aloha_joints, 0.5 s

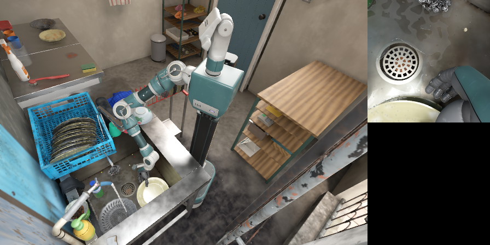R joints 47 39 -115 88 -154 52 25, 391 -179 62, 44 40 -80, -23 -81 -53, 57, tips 15 14 125, 21 86 125, 4 87 125, -12 87 122, -23 48 104. Torso joints 732. Base. Camera 771 194 1251, -61 -26 -75, -48 87 9
[0.821, 0.686, -2.009, 1.530, -2.688, 0.912, 0.444, 0.60, 0.015, 0.014, 0.125, 0.021, 0.086, 0.125, 0.004, 0.087, 0.125, -0.012, 0.087, 0.122, -0.023, 0.048, 0.104, 0.732, 0.000, 0.000, 0.000]

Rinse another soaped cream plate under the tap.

[0.897, 0.804, -2.081, 1.553, -2.678, 0.496, 0.194, 0.60, 0.015, 0.014, 0.125, 0.021, 0.085, 0.125, 0.004, 0.087, 0.125, -0.012, 0.087, 0.122, -0.021, 0.042, 0.101, 0.732, 0.000, 0.000, 0.000]
